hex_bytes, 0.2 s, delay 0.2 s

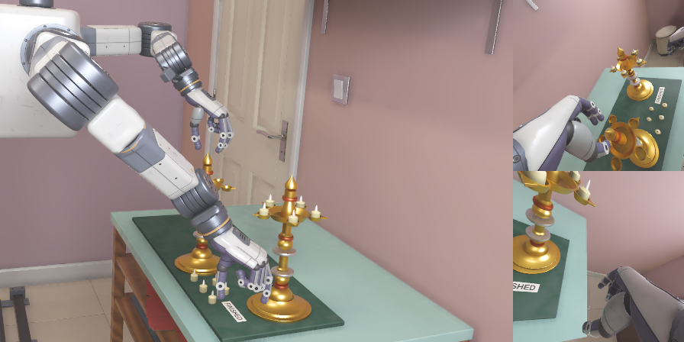R 18 512 1088, 0 100 0, 100 0 -5, 45, tips 15 5 125, 15 87 126, 6 43 74, -10 40 66, -21 39 60. L -90 316 1490, 0 100 0, -98 0 17, 36, tips 15 -21 125, 24 -72 126, 6 -73 126, -10 -40 66, -22 -39 60. Base. Camera 1440, 2 24 97, 100 -8 0

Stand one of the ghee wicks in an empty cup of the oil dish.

A1871B8577FF7FB630C278008358017FE79980180080080080080080080080080062A86E7508037F97E49E6800800800800800800800800800800800800800800800800800800
